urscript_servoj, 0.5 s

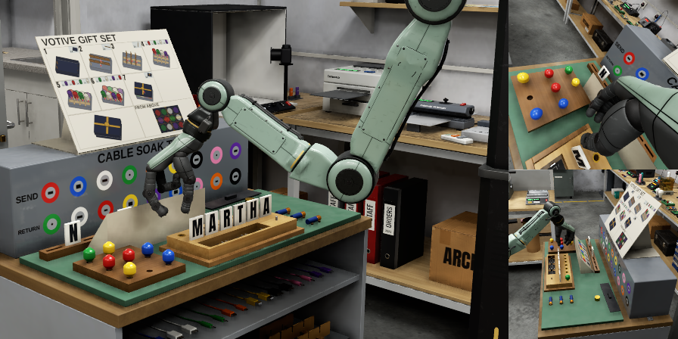R joints -16 16 108 8 -96 -3, 580 198 127, -18 3 -98, 91 40 -15, 32, tips 19 31 149, 31 81 150, 8 82 150, -13 48 80. Torso joints 727. Base. Camera -462 1568 627, 51 -83 -24, -85 -52 1
servoj([-0.2786, 0.2802, 1.8814, 0.1411, -1.6771, -0.0462])
rq_move(185)
set_thumb([0.019, 0.031, 0.149])
set_index([0.031, 0.081, 0.150])
set_middle([0.008, 0.082, 0.150])
set_ring([-0.013, 0.048, 0.080])
set_torso([0.727])
set_base([0.000, 0.000, 0.0000])

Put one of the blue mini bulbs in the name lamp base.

servoj([-0.4341, 0.3140, 1.6999, 0.0612, -1.5087, 0.1385])
set_base([0.000, 0.000, 0.0001])
